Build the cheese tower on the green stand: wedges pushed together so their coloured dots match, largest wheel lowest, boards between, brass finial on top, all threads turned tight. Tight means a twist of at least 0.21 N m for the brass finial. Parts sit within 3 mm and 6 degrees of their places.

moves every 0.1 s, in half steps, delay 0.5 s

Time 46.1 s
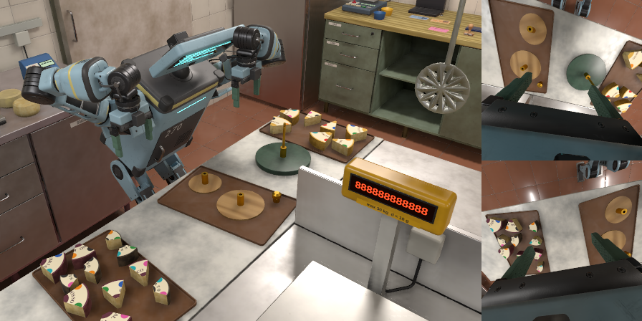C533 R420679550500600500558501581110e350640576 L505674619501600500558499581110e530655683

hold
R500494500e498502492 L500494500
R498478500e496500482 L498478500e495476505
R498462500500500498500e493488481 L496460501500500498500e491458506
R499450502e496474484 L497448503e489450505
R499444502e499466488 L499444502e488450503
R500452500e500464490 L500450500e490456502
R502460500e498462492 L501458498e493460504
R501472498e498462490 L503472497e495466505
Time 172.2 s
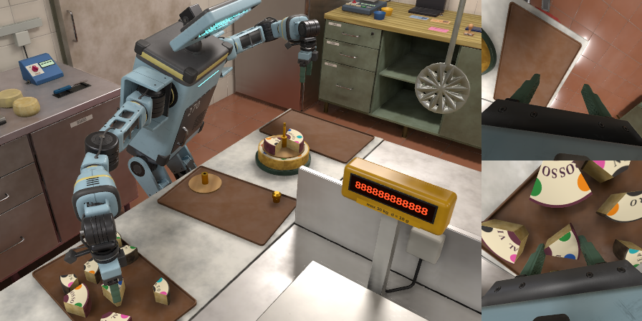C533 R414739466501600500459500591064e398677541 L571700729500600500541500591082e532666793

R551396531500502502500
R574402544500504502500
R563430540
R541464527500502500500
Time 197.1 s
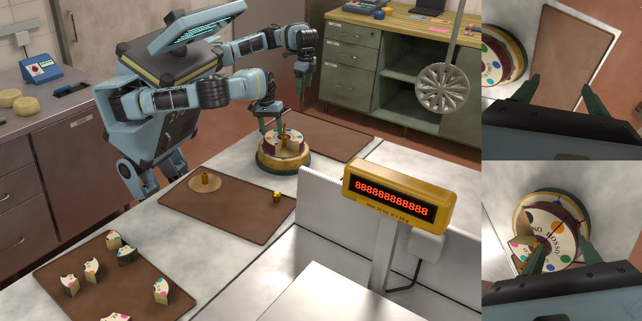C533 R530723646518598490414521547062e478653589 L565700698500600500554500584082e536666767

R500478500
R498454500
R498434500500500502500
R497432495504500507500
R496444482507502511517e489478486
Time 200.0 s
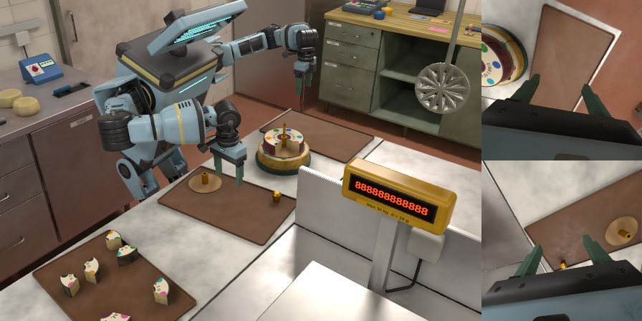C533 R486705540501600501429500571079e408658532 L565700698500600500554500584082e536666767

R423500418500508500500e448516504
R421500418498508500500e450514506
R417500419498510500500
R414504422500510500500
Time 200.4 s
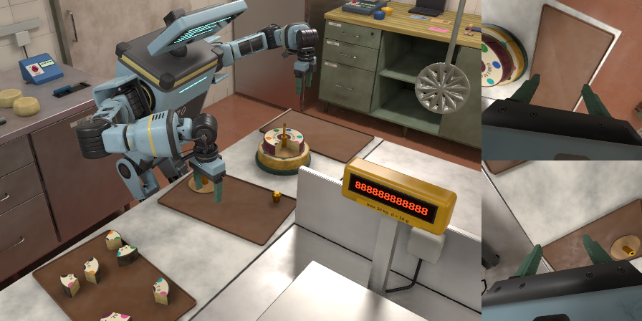C533 R471706521501600501434500575079e394661531 L565699698500600500554500584082e536666767

R412514424500508500500
R410526425498508500500
R408546425499508502500
R405560428500508502500
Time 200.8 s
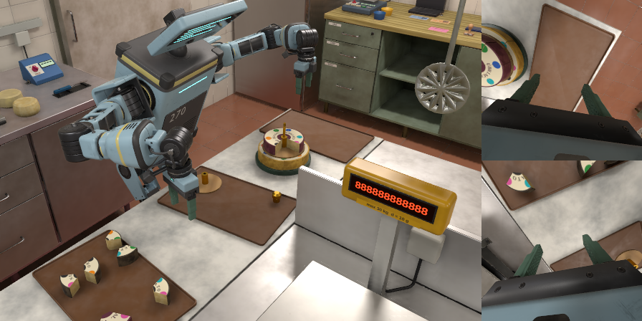C533 R454705503501600500439500579079e383664532 L565699698501600500554500584082e536666767

R403566431500510500500
R399568431498510500500
R400566435498508500500
R401564437498506500500
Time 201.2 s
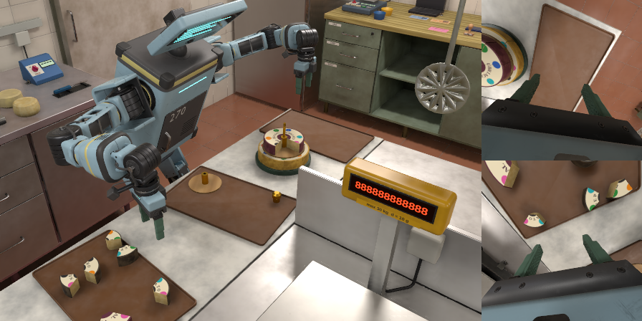C533 R435710486501600500444500583079e375669534 L565700698500600500554500584082e536666767

R411556447498504500500
R431544459500504500500
R457528475
R481514488
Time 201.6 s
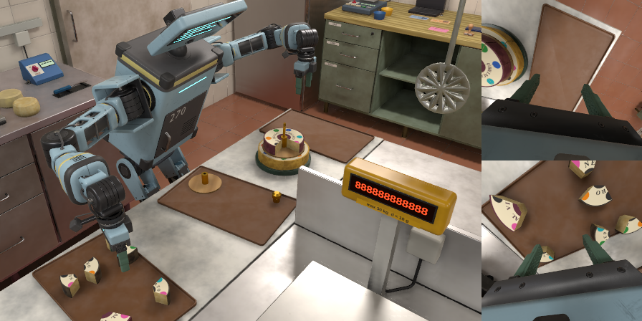C533 R413724471501600501450500587079e371673535 L565700698500600500554500584082e536666767

R493504496498500500500
hold
hold
hold
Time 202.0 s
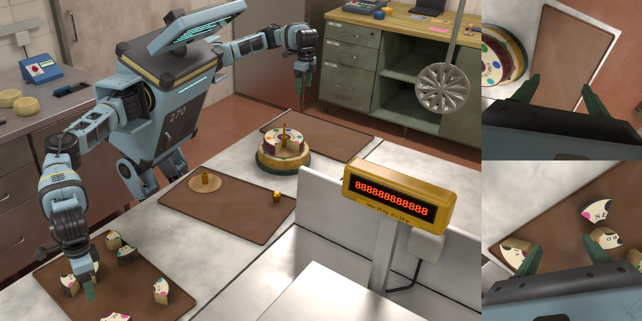C533 R396735461501600501453500588079e374675534 L565699698501600500554500584082e536666767

hold
hold
R502502500
hold
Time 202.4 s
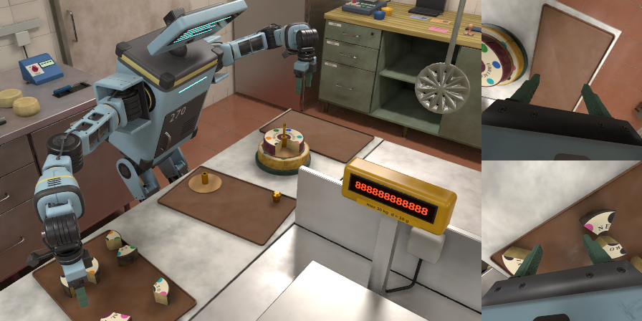C533 R394736460501600500453500588079e374675534 L565700698500600500554500584082e536666767

hold
R500500502
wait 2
B501495505
B502488513
B504480522
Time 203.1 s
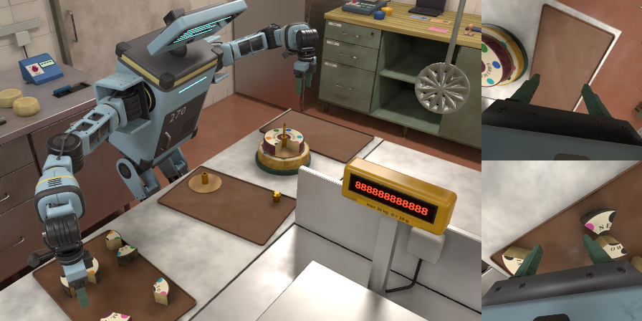C533 R394736460501600500453500588079e374675534 L565700698500600500554500584082e536666767

B505474528
B506470531
B505471530
B505476525
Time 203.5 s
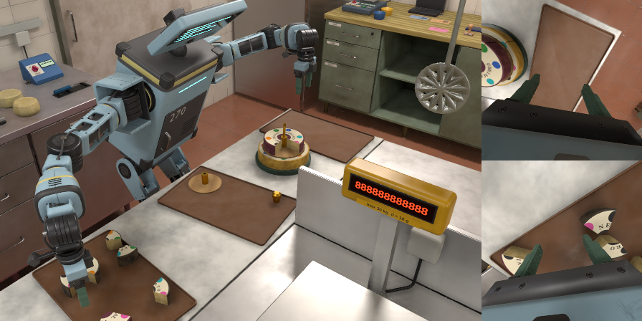C533 R396736459501600500452501588079e375675531 L564700699500600500553500585082e534666767

B503483519
B502491510
hold
hold
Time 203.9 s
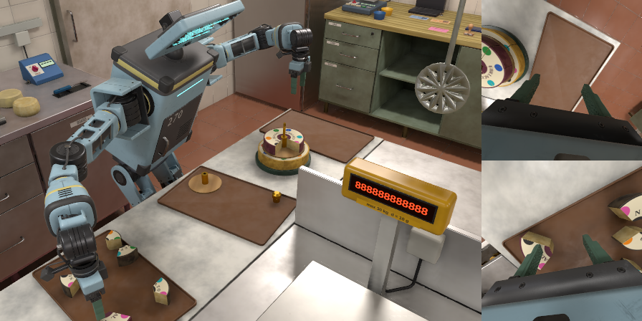C533 R410736446501600500445500583079e384675516 L558699699501600500546500589082e521666765

hold
hold
hold
R498512499
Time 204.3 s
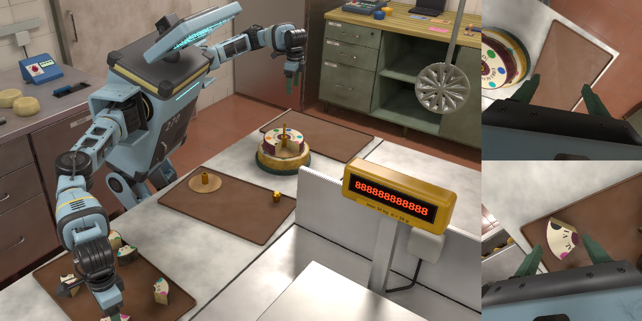C533 R419737440501600500441500581079e388675510 L554699699501600500542500591082e516666763

R498522499
R498528500
R500526500
R500518500
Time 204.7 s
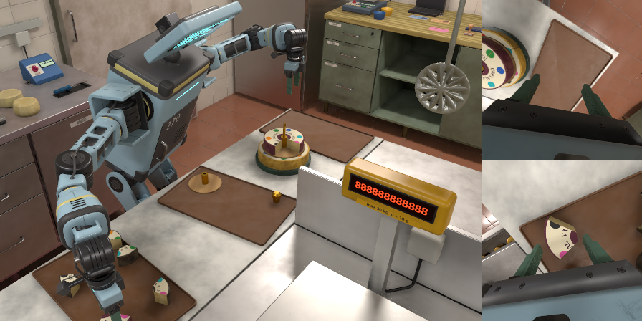C533 R419736440501600500441500581079e388675510 L554700699500600500542500591082e516666764

R502508500500500500481
hold
hold
hold
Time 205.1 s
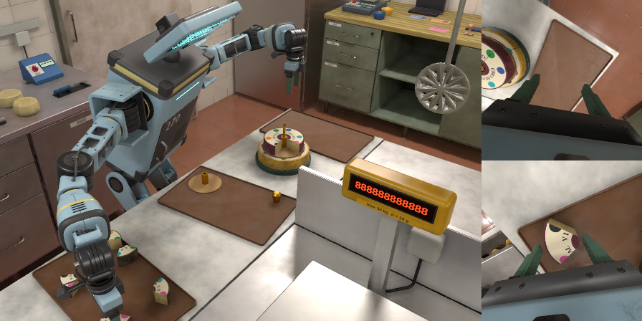C533 R418741440501600500441500581079e388676510 L554700699500600500542500591082e516666763

hold
R500496500
R500488500
R500468502
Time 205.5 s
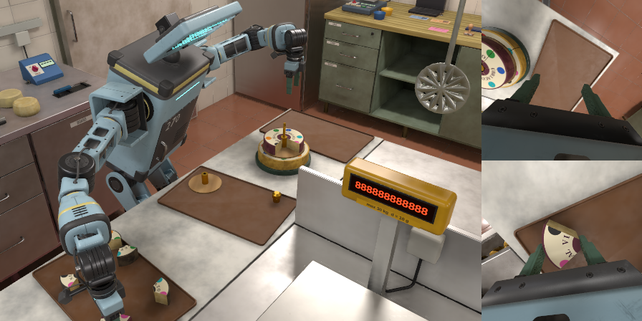C533 R418743440501600500441500581064e389676510 L554700699500600500542500591082e516666763

R507452504
R527440520500502500500
R548436538500504500500
R572434559500504500500
R589434573502506500500
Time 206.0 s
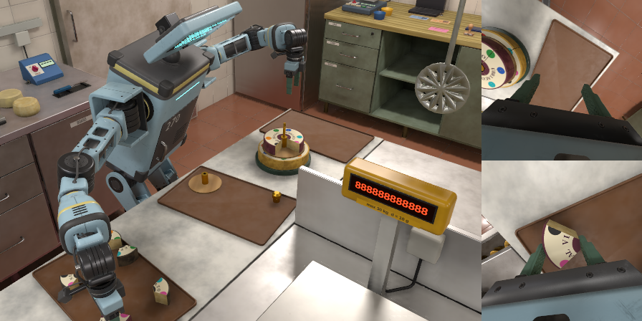C533 R418740440501600500441500581064e388676510 L554700699500600500542500591082e516666763

R595440580502508500500
R596452582500508500500
R592468583500508500500
R590482585502508500500e529488493
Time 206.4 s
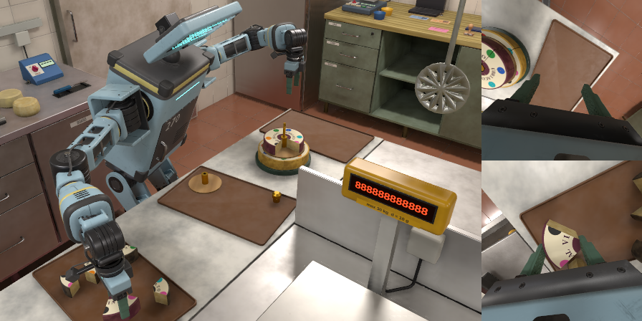C533 R428726448501600500443500582064e384673511 L554699699500600500542500591082e516666763

R588492586502508500500e534486494
R586496586502506500500e538488495
R585500589502506500500
R581500590502508500500
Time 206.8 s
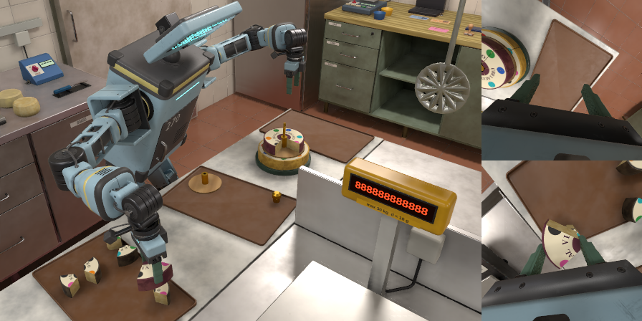C533 R448716465500600499448501585064e387672510 L554700699500600500542500591082e516666763

R580500592500508500500
R578500593500508500500
R574498593500508498500e560486502
R572498594501508498500e563484506
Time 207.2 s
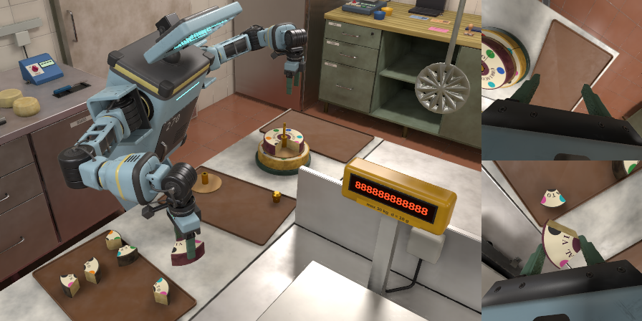C533 R467715484500600501452500588064e395669509 L554700699500600500542500591082e516666763

R570498594502508500500e568488509
R568500597500508500500e575488513
R567500599500506500500
R565498602500506500500
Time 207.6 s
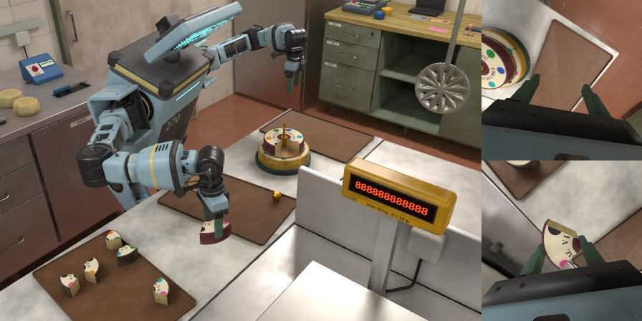C533 R484715504500600500458500591064e408667509 L554700699500600500542500591082e516666763

R561500601500508500500
R559498601500508500500e580488532
R558498603502508500500e577486537
R558498605501508498500e578488543
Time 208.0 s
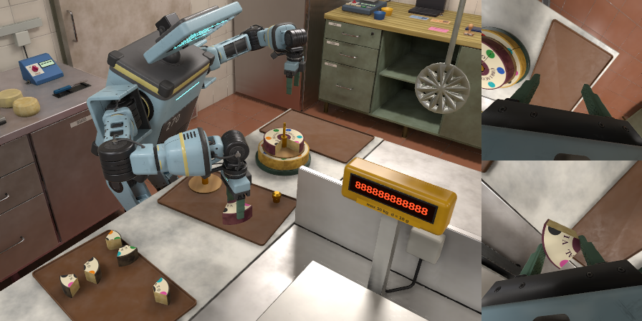C533 R499715524500600500463500593064e423665512 L554699699501600500542500591082e516666763

R554498606500508498500e580494549
R550500607500506500500e579496555
R550498607500506500500e574494560
R549498610500508500500e572494567
